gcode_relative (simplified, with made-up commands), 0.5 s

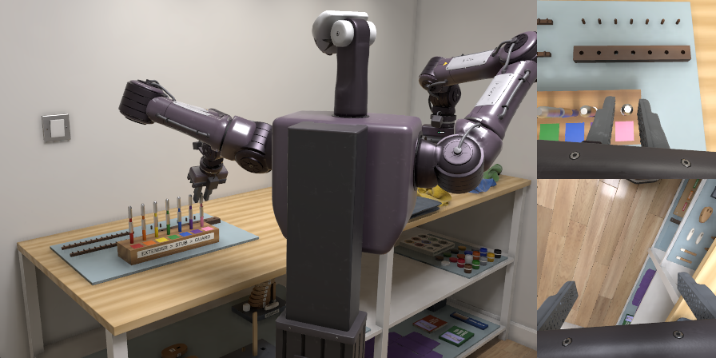R 490 -149 279, 0 0 -100, 0 100 0, 110. L 344 545 150, 29 43 -85, 83 -55 0, 24. Base. Camera -1082 -291 621, 89 38 -24, 39 -92 0

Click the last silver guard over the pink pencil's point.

T1 G91 G1 X-0.1 Y-0.3 Z0.0
T2 G91 G1 X0.8 Y-4.0 Z46.7 A0.3 B-0.2 C0.0 S60.4
